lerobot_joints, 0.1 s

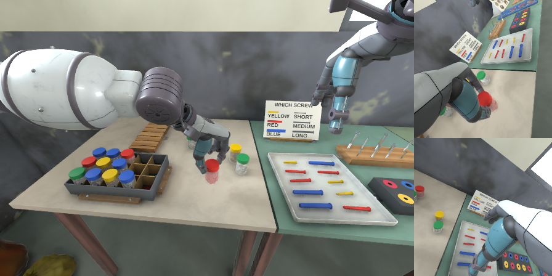R joints 138 47 -73 121 75 -97 70, 669 -116 305, 0 0 -100, 100 0 0, 119, tips 21 -14 152, 30 130 154, 6 130 155. L joints -35 118 77 134 73 -59 47, 611 132 126, 0 0 -100, -85 52 0, 22, tips 21 -27 153, 23 -85 154, 9 -54 82. Torso joints 286. Camera 260 29 455, 79 27 -55, 32 -95 0
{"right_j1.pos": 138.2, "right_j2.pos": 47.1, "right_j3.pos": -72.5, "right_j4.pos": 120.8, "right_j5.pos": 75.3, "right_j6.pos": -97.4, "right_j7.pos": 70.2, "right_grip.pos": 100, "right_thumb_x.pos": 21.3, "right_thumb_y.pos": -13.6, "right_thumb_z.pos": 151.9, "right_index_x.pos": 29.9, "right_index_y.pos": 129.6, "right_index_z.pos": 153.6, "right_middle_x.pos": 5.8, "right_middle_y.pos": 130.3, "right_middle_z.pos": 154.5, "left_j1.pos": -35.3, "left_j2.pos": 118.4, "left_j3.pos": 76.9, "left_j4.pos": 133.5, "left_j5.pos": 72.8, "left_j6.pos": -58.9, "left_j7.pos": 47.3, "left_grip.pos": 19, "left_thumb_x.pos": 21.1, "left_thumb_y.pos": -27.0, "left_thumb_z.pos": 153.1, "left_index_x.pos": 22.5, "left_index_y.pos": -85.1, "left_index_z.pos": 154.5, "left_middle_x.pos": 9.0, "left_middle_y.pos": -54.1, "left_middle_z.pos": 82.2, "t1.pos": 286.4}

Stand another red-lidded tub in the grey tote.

{"right_j1.pos": 138.2, "right_j2.pos": 47.1, "right_j3.pos": -72.5, "right_j4.pos": 120.8, "right_j5.pos": 75.3, "right_j6.pos": -97.4, "right_j7.pos": 70.2, "right_grip.pos": 100, "right_thumb_x.pos": 21.2, "right_thumb_y.pos": -13.5, "right_thumb_z.pos": 151.9, "right_index_x.pos": 30.0, "right_index_y.pos": 129.5, "right_index_z.pos": 153.6, "right_middle_x.pos": 5.7, "right_middle_y.pos": 130.2, "right_middle_z.pos": 154.5, "left_j1.pos": -34.4, "left_j2.pos": 111.6, "left_j3.pos": 77.1, "left_j4.pos": 133.7, "left_j5.pos": 77.0, "left_j6.pos": -58.9, "left_j7.pos": 39.3, "left_grip.pos": 6, "left_thumb_x.pos": 22.4, "left_thumb_y.pos": -45.1, "left_thumb_z.pos": 149.4, "left_index_x.pos": 24.7, "left_index_y.pos": -67.3, "left_index_z.pos": 150.2, "left_middle_x.pos": 9.0, "left_middle_y.pos": -55.1, "left_middle_z.pos": 79.2, "t1.pos": 287.0}
